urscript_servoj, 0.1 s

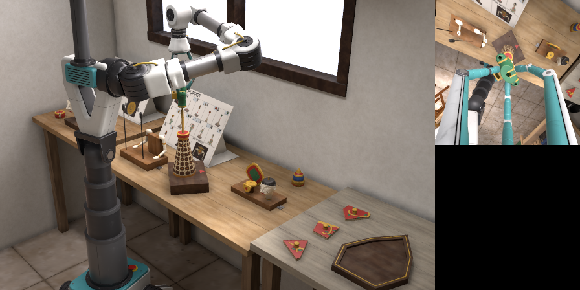R joints 110 52 -83 122 -68 103 2, 344 -156 431, 0 -1 -100, -33 -94 1, 34, tips 0 -24 199, 21 12 199, -19 12 199. Torso joints 398. Base. Camera -1298 -1363 1104, 77 48 -42, 53 -85 0
servoj([1.9268, 0.9158, -1.4533, 2.1219, -1.1952, 1.7938, 0.0271])
rq_move(205)
set_thumb([0.000, -0.024, 0.199])
set_index([0.021, 0.012, 0.199])
set_middle([-0.019, 0.012, 0.199])
set_torso([0.398])
set_base([0.000, 0.000, 0.0000])

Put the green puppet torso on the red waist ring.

servoj([1.9152, 0.9189, -1.4583, 2.1309, -1.2080, 1.7837, 0.0294])
rq_move(227)
set_thumb([0.001, -0.017, 0.197])
set_index([0.003, 0.003, 0.193])
set_middle([-0.006, 0.008, 0.196])
set_base([0.000, 0.000, 0.0001])
